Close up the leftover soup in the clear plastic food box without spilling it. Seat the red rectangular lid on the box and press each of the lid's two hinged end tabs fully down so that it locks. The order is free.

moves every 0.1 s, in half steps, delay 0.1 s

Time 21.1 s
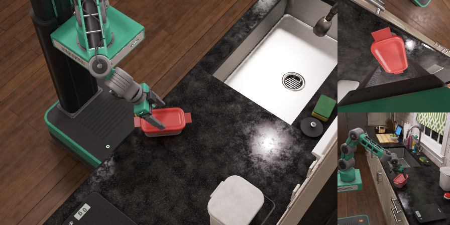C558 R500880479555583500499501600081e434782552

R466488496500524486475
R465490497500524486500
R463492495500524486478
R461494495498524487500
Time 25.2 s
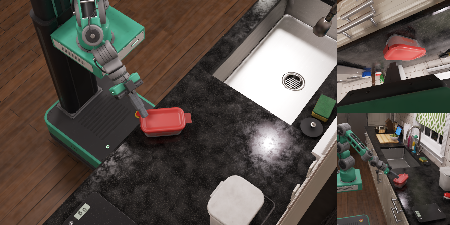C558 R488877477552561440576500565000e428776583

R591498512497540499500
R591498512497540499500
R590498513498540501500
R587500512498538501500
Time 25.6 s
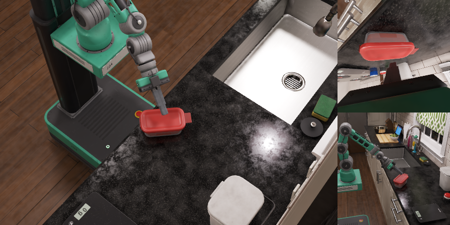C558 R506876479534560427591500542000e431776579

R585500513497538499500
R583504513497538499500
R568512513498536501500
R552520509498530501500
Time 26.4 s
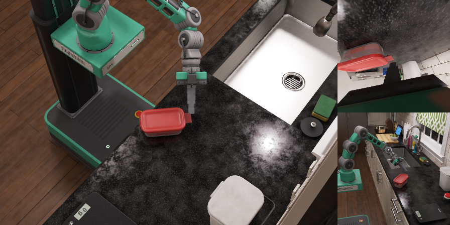C558 R529882483503559419600500503000e467788571

hold
R500500500
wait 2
R500510500
R497520499
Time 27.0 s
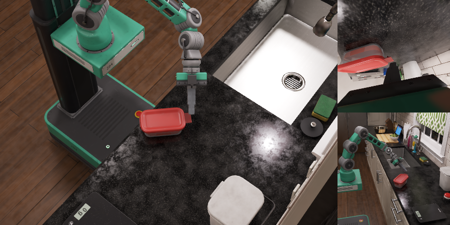C558 R529882483503559419600499503000e467788571

R497530499
R497532499
R496530501
R493530500501500502500
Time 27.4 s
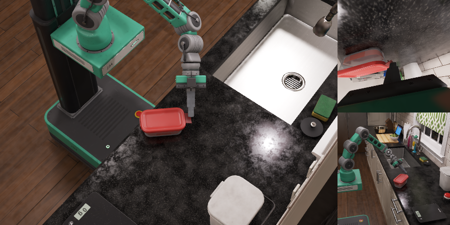C558 R528887482503559419600499503000e469789570

R490518499
R489510498
R492504498
hold
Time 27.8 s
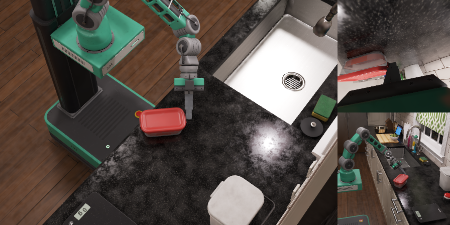C558 R526891482502559419600500503000e470790570

hold
R503490501
R508478502
R508456502
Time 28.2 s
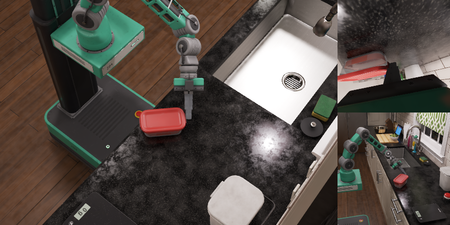C558 R527890482502559419600500503000e470790570

R504446502500500500510
R499446506
R492458510500500500525
R489464512
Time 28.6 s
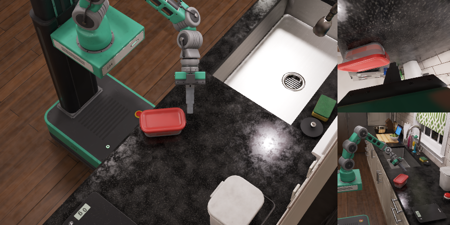C558 R527879484503559419600500503004e465786572

R484468513500500500536
R483470514
R484470515500500500533
R482470517
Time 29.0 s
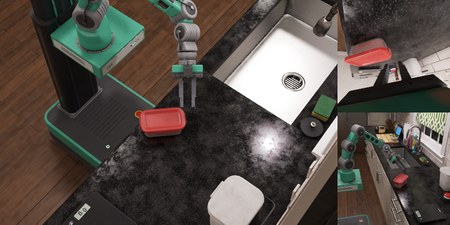C558 R524873486503559419600500504040e459783574

R482470517500502500530
R481470515
R484470515500500500527
R484470515
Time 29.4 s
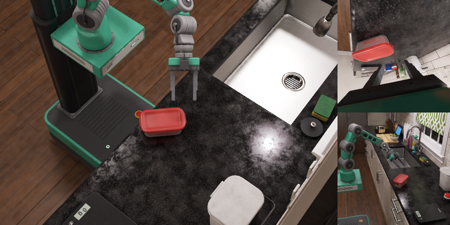C558 R521867489503559419600499503071e454781576

R482468517501500502524
R481468515
R481470515500502500517
R484474513
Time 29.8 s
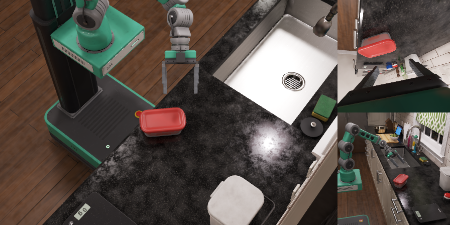C558 R517860493503559419600500503108e447778579

R489480512
R493488507
hold
hold
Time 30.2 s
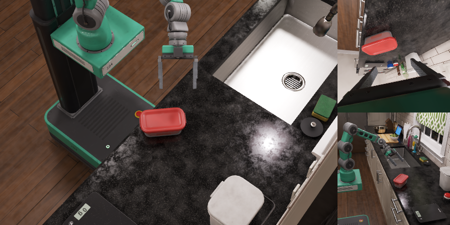C558 R515857495503559419600500503110e444777580

hold
hold
hold
hold
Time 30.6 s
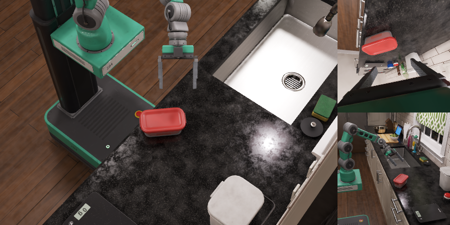C558 R515857495502559419600500503110e444777580

hold
hold
hold
hold
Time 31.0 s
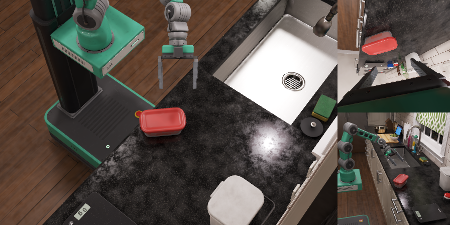C558 R515857495502559419600500503110e444777580

done
